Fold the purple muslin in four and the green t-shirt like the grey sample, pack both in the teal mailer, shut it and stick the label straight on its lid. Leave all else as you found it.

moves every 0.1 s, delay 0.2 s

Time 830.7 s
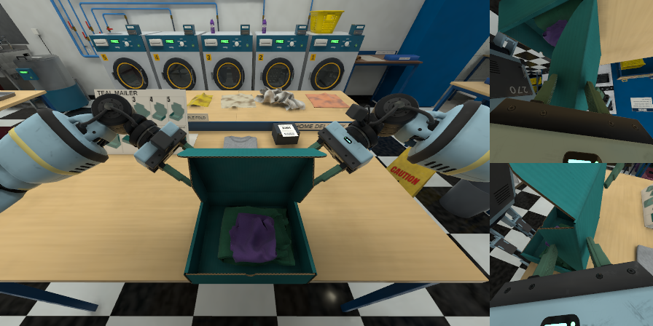C541 R537571318421557478456472586056e628548271 L475571319578557475548472583053e382559278 E500542

R500503495504500500500 L500502494504500500500
R500502497502500500500
R500501499 L500501499501500500500
hold
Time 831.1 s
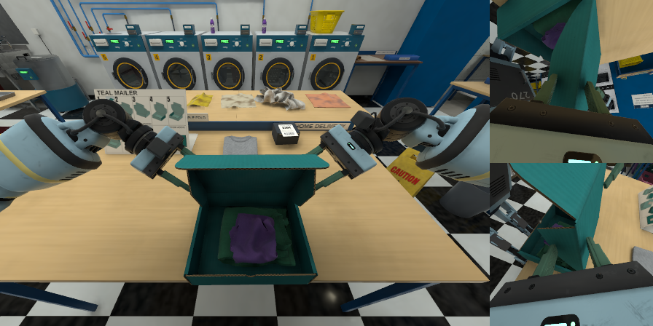C541 R537572316421558481456467584056e631547268 L475572317578558478547467582053e380559276 E500542

hold
R500503498501499500500 L501502496500499500500
R500505496502499499500 L501504493501498500500
R499505495503499499500 L501505492503498501500
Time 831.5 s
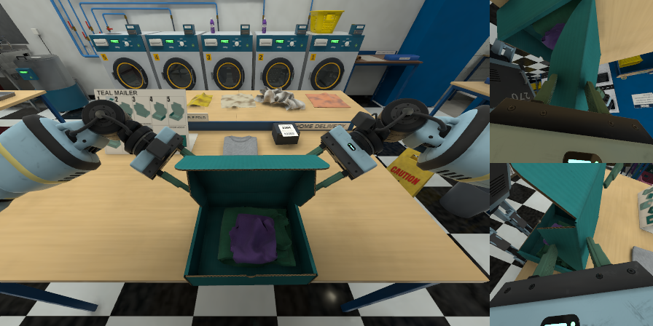C541 R538572315421558481456466583056e631547268 L475572316578558479547467582053e379559275 E500542

R499504494505500500500 L500505493505499501500
R500505494506500500500 L500505493506500500500
R500504494506500500500 L500505493506500500500
R500504494506500500500 L500505494506500500500
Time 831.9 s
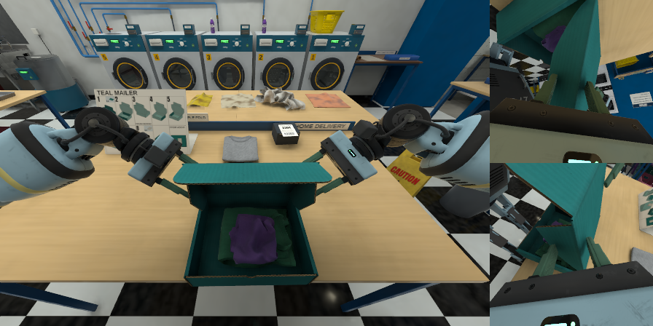C541 R537574313421560484455462581056e632547266 L475574314579560484545462581054e377559273 E500542

R500505494505500500500 L500506494505500500500
R500505495505500500500 L501505494505501500500
R500505495505500501500 L501505495505501500500e495497495
R500504496505500501500 L500505496505500500500
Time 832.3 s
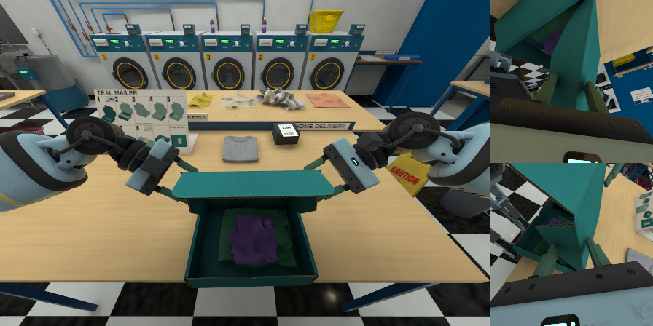C541 R537576311422561489454456577056e634548263 L475576311579561489545455577054e374560270 E500542

R500504496504500500500 L500504495504500501500
R500502497
R500501499
L501501500500500500500
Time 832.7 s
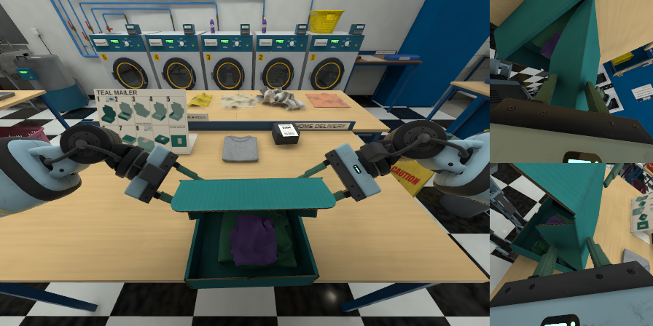C541 R537578309421561493455450574056e636548260 L475577309578562493546450574053e372559267 E500542

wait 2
R500502500501499500500 L500503497500498500500
R500505500501498500500 L500505494501497500500
R500506498503498500500 L500507493503498500500
R500506496506499500500 L500507494505500500500
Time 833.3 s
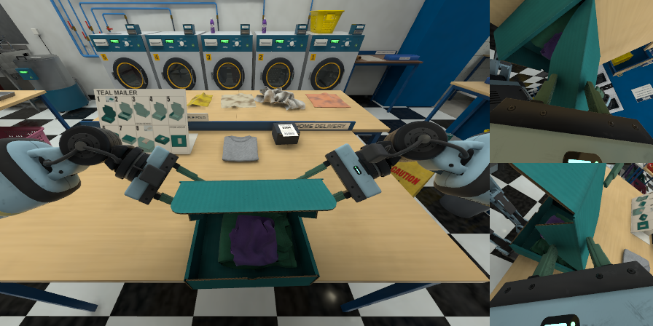C541 R537578309421562493454450574056e636549260 L475578308579561494545450574054e372559266 E500542

R500506495507500500500 L500507495507500500500
R500506496507501501500 L500507496507500500500
R499506496507500501500 L500507496507500501500
R500506497507500500500 L500507496507500501500
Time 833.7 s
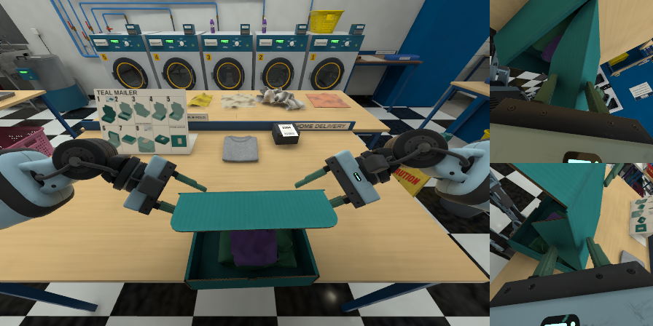C541 R538581307422562496453445569056e637550258 L475581306579561499543445571054e369559263 E500542

R500507497507500500500 L500508497507500500500
R500507497506500500500 L500508497506500500500
R500507498506500500500 L501507497506500500500
R500506498506500501500 L501507498506500501500
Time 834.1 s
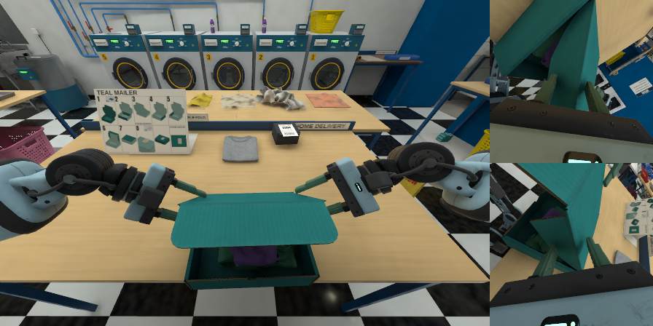C541 R537583306421562502453438563056e639550255 L475583304579561506544438565054e368560260 E500542

R500505498505501501500 L500506499505500501500
R500504499504501500500 L500504499503500500500
L500503499
hold
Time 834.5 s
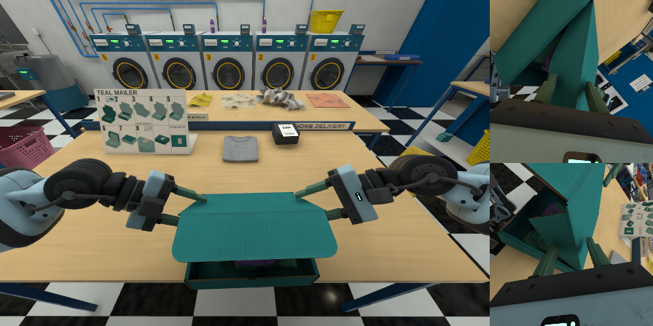C541 R538586305421561508454432557056e640551252 L475586303578561511544432559054e367560258 E500542

hold
hold
R500501499499500500524 L500502500500500500526
R501503498 L499503499499500501500
R502504498498500501500 L498504497
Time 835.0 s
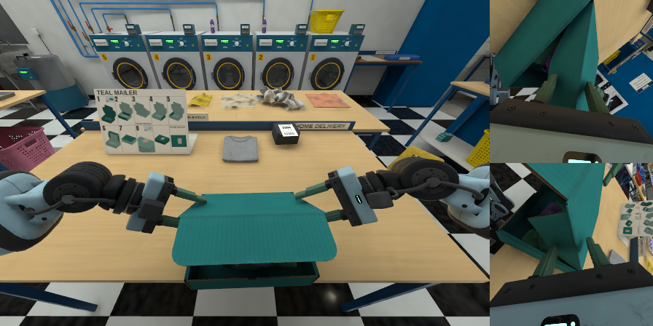C541 R538587305421561509453432556056e640551252 L475587303579560512544432558054e366561257 E500542

R503504497498499501500 L498505497498500500500
R503505497498499500500e501498498 L498505497
R503504497498500500520 L497505497498500500520
R503504498 L497505497499501501500
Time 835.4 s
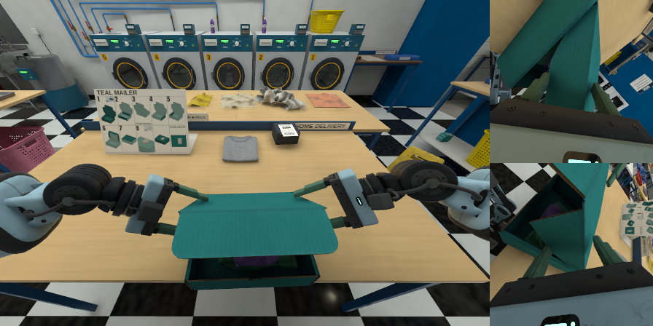C541 R538588303421561507454433558080e641552251 L474588302578561511544433560080e366561256 E500542

R503505497 L497504497
R503504497 L498504496
R502504497501500500510 L497504496501500500510
R502504497 L497505496
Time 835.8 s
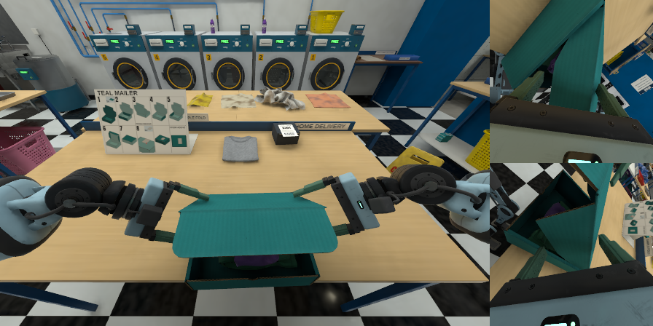C541 R540590302421561506454434559100e641552250 L473590301578561510545434560100e365561255 E500542

R502504497501500500500 L498504497501500500500
R503504497501500500500 L497505497501500501500
R502504497502500500500 L497505497502500501500
R501504497504500500500 L498505497503500500500
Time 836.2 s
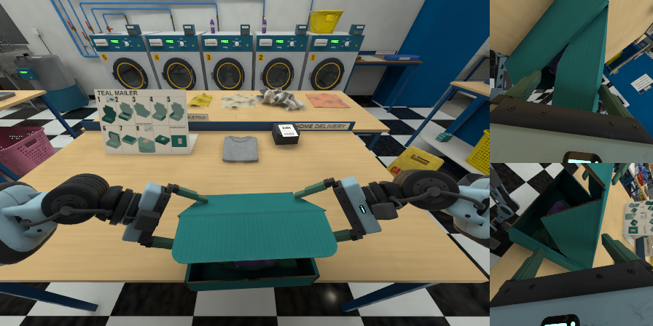C541 R541592301421561507454433558110e642552248 L472592300579561511544433559110e364561253 E500542

R501505498504500500500 L499506497504500500500
R501506499504500500500 L499506498504500501500
R500505499504500500500 L499506499504500501500
R500505498504500500500 L500506499504500500500
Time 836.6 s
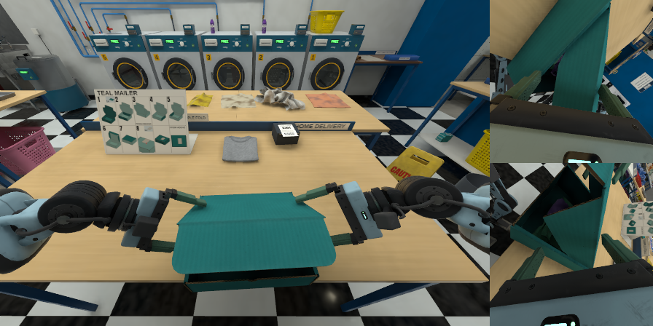C541 R541594300421560510454430555110e643552245 L471594299578560514544430556110e363561250 E500542

R500505498505500500500 L500506498504500500500
R500505498505500500500 L500506498504500501500
R500505499504500500500 L500505498504500501500
R500505499504500500500 L500506498504500500500
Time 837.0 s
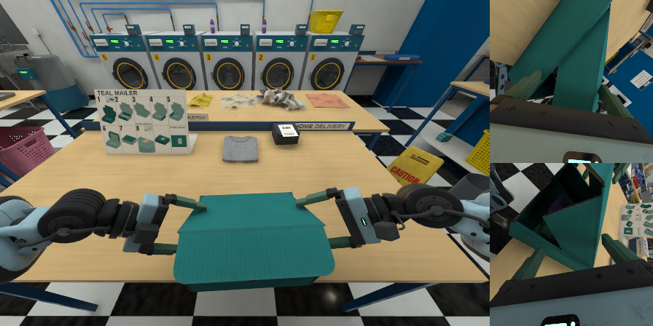C541 R541596299421559514454427550110e643553244 L471596298578560517544427552110e363562249 E500542

R500505499504500500500 L500506499504500500500
R500506498504500500500 L500506499504500501500
R501506499504500500500 L500506499504500501500
R501505499504500500500 L500506499504500500500
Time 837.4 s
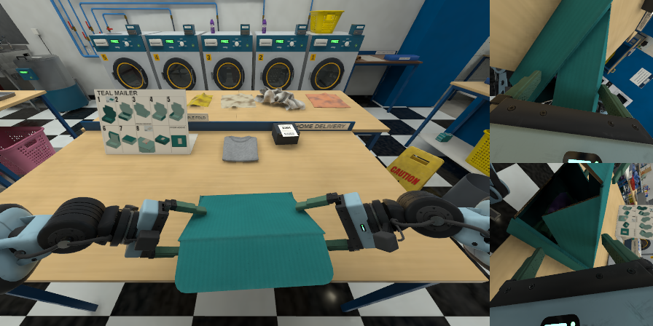C541 R541598299421558517454424545110e644553242 L471599297578558521544424547110e362562247 E500542

R500504499504500500500 L500505499504500500500
hold
R500501500501500500500
L500501500
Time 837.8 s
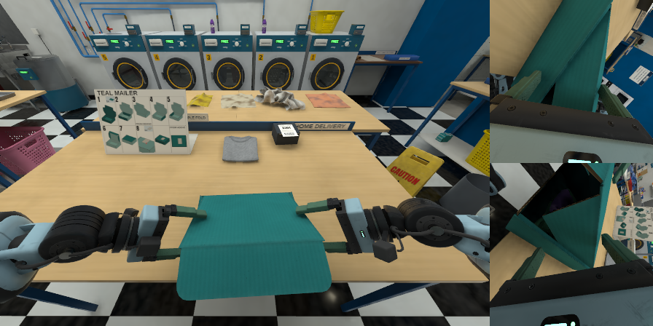C541 R541601298421557521453421540110e644554241 L471601297578557525544421542110e362563246 E500542

hold
hold
R496500500 L501501500
R492500500 L503501500
R492500500 L504500500
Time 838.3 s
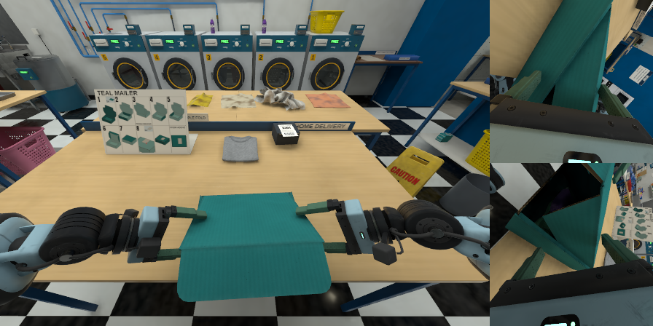C541 R542601298421557521453421540110e644554241 L471601297578557525544421542110e362563246 E500542

R495500500 L503500500
hold
hold
hold
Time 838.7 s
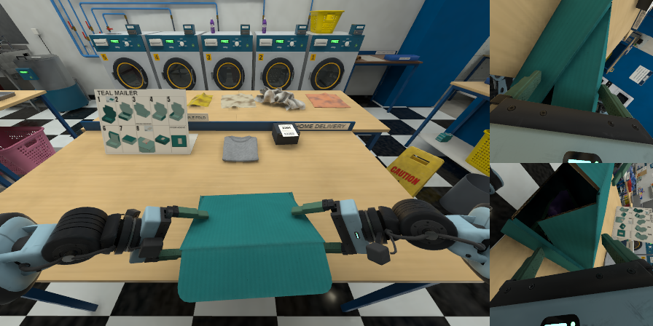C541 R539601298421557521453421540110e643555243 L472601297578557525544421542110e362564246 E500542

R498500500 L501501500
hold
hold
R498499500
L501501500
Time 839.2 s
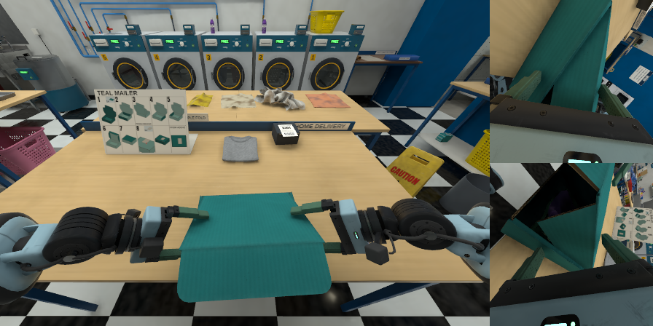C541 R538601298421558521453421540110e643555243 L473601297578557525544421542110e362564247 E500542

hold
R498500501 L501500501
R499501502500501502500 L501500502
R499501505 L501501506501501500500
R498500507500501501500 L501501509
